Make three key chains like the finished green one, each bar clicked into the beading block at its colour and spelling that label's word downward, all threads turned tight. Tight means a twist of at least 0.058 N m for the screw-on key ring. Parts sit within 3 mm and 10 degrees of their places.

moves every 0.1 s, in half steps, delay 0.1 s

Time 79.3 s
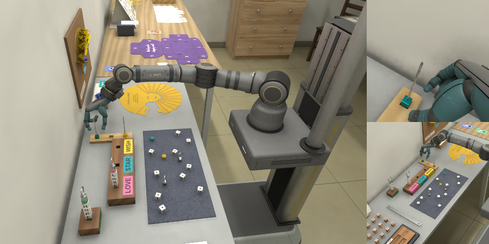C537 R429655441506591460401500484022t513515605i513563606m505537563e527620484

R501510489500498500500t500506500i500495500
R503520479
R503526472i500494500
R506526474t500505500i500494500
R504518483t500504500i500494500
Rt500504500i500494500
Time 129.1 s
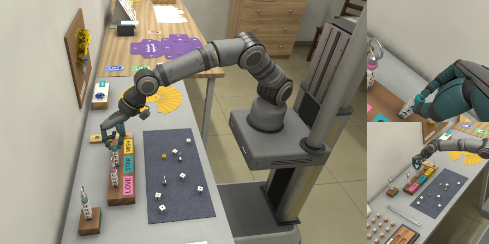C537 R455638398505598480401502485004t513527605i513552605m505536559e551576440

hold
Rt500503499m500500499
R500500500t500501500i500499500e502502491
Rt500499500i500501500m500500501
R500502500t500499500i500501500m500500501
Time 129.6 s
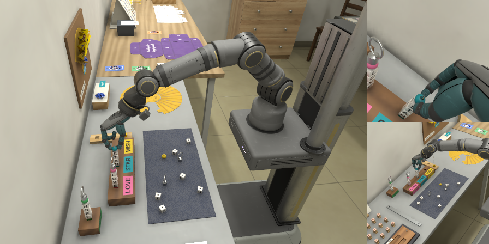C537 R455639398505598480401502485005t513527605i513552606m505537559e551576440

Rt500498500i500502500
Rt500497500i500503500
R499500502t500494500i500506500
R500496506t500490500i500511500m500500501
R505488521498504500500t500489500i499511500m500500502
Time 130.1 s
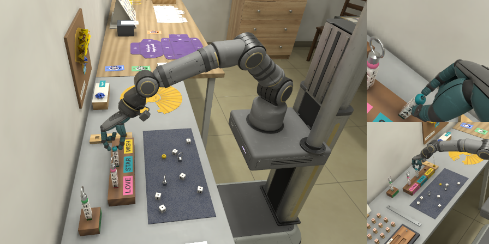C537 R455639398505598480401502485012t512522605i513557606m505537560e551576439

R517478535498510500500i500508500
R540476529497522503500
R563480511495534503500m500500501
R581486492493544506500
R589488484491548506500
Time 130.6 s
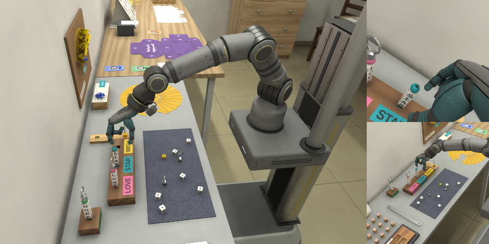C537 R461636402501598478400500497026t512513605i513566606m505537562e557571440

R592490479489550507500
R592490479489550507500
R594490479489550507500
R592488479491552506500
R591488477491552506500
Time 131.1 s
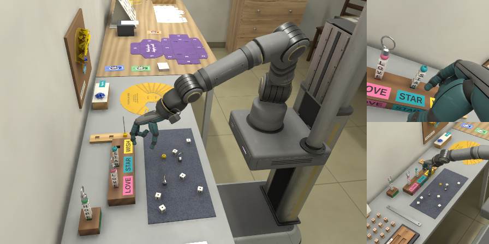C537 R479634397489596473404497529027t512512605i513566606m505537562e577566433

R591488477491552506500
R593490477491552506500
R591496477489552507500
R582514475489552507500
R568538477489552507500
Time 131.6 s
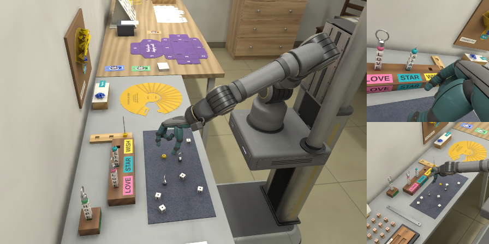C537 R496633393475593473420496560027t512512605i513566606m505537562e596569426

R542560479491552506500
R519578485491550506500
R500588490491550504500
R490590494491550504500
R488582495491544504500
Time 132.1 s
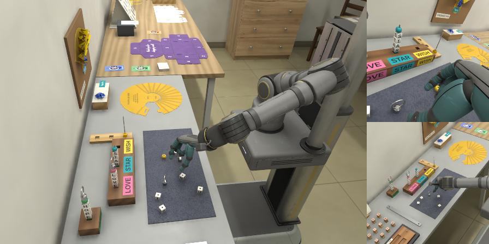C537 R502645389463590478445498583027t512512605i513566606m505537562e604582415

R489570497493538504500
R494548500
R496526501
R498510500498506500500
hold
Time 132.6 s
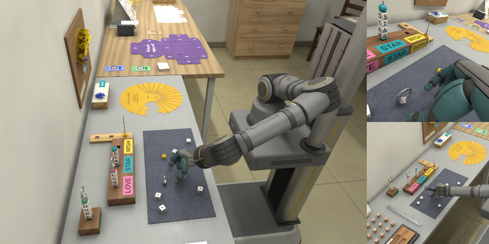C537 R500656388457588482462500593027t512512605i513566606m505537562e600592407

hold
hold
R485510498500496500500t501504500i500497500
R474520494500492500500t501506500i500495500
R465528490500492500500t500506500i500494500
R467530490t500506500i500494500
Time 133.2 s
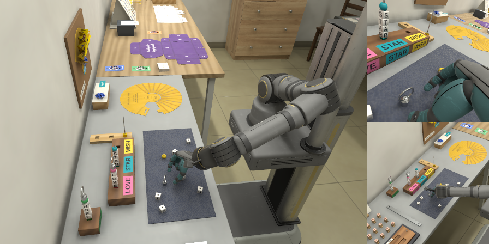C537 R499657388457588482462500592023t513515605i513564606m505537562e598594407

R473524492t500505500i500494500
R482518494t500505500i500493500
Rt500506500i500493500
R494504500t500505500i500493500
Rt500506500i500493500
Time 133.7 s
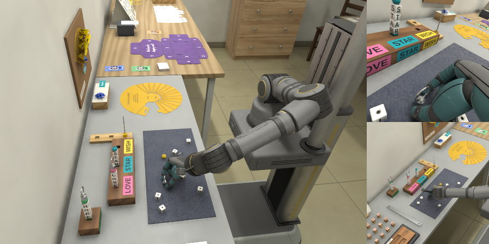C537 R494662386457588481460500592011t513523605i513555606m505537562e594597405

Rt500506499i501493499
Rt500506499i501493499
Rt500505499i501495499
Rt500506498i501494498m500500498
Rm500500497
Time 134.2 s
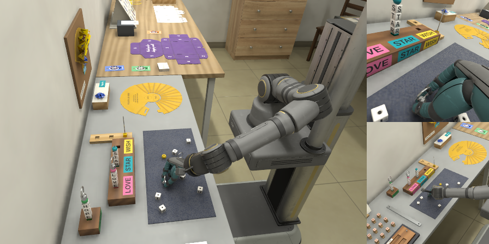C537 R494662386457588481460500592004t513526605i513549606m505537562e594597405

hold
Ri500496498m500500497
Ri500496499
R499496502m500500498
R497474503
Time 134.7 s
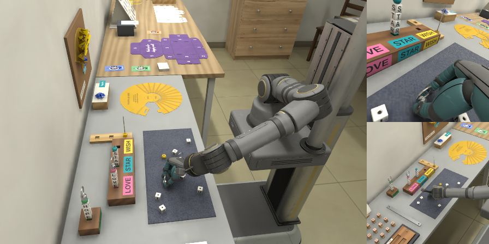C537 R494662386457588481460500592004t513527605i513549605m505537558e594597405

R495452503500498500500
R487444507500488500500
R478446510500474500500
R468458514500462500500
R463464518500456500500
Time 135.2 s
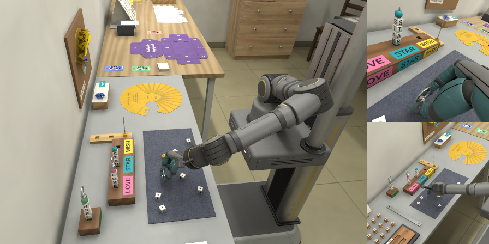C537 R493655387458588479455500589004t513527605i513549606m505537558e594592407

R459468518500452500500
R457470519500450500500
R457470519498448500500
R457472519498448500500
R457472519498450500500
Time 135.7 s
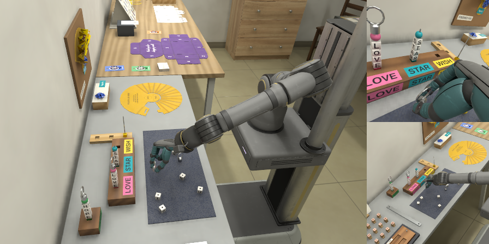C537 R485649389467589467430500571004t513527605i513549606m505537557e590581414

R457472519500450500500
R457470519500450500500
R457470519500448500500
R457468517498448500500
R457466517499448502500
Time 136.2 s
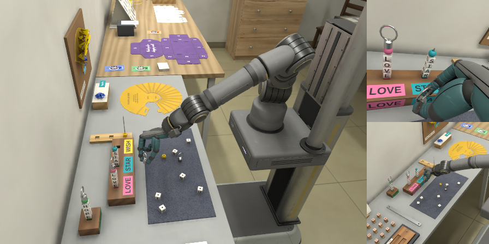C537 R478644392481589458410501544004t513527605i513549606m505537557e578570427

R457464517499448502500
R455464518499448502500
R455462518499448502500
R455464518498448500500i501494498
R455466518498448500500m500500499
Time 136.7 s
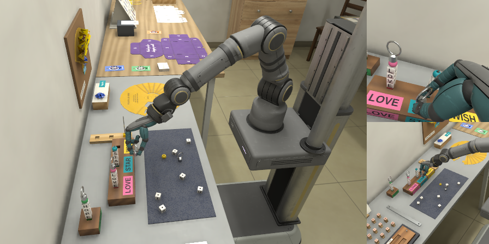C537 R470639395495589454401501511004t513527605i513549606m505537557e563565446

R453468518496448501500
R451472518496448501500
R449478519496448501500
R449484519498448500500
R449488519498450500500
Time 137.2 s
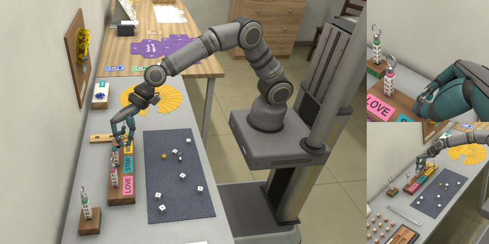C537 R462633398511589455403501477004t513527605i513549606m505537557e550570458

R451494519498452500500
R457498517498458500500
R470500514498470500500
hold
hold
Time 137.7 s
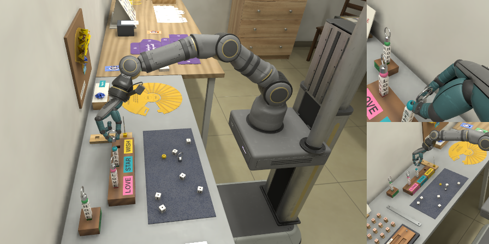C537 R453632401524588460414500449004t513527605i513549606m505537557e537583461

hold
hold
hold
R507502486504496501500
R514504472507494504500
R514510472
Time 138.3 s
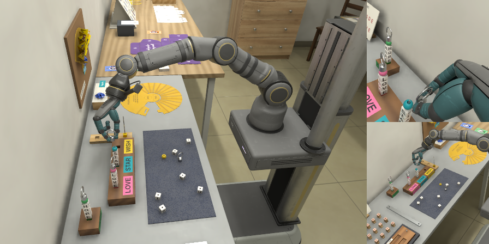C537 R453632401526588460416500446004t513527605i513549606m505537557e536585461

R510512481505496503500
R504516493
R502516500502502500500
R502514501500516500500
R502508501500530500500t502505499i501496499
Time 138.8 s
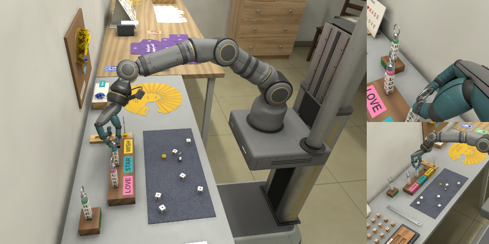C537 R455635398525590464417501444004t513527605i513548606m505537557e536585459

R503504503500542500500
R503502503500546500500
R503502503500536500500
hold
hold
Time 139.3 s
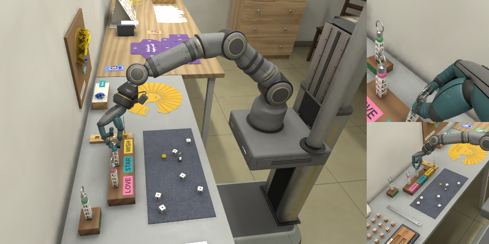C537 R455635398516590459406501465003t514527605i514548606m505537557e542578458

hold
Rt500506498i500495498
hold
Rt500504499i500496499
Rt500501500i500499500
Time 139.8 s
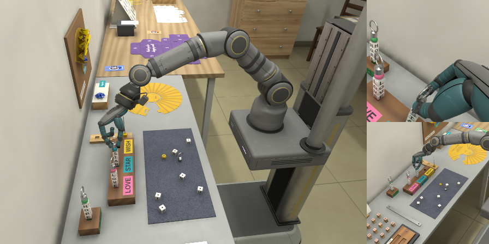C537 R455636398514590459405500469003t514527604i513549606m505537557e543577457

R500504500t500499500i500501500
Rt500499500i500501500
Rt500498500i500502500
Rt500497500i500503500
Rt500494500i500508500m500500501
Rt500490500i500512500m500499503
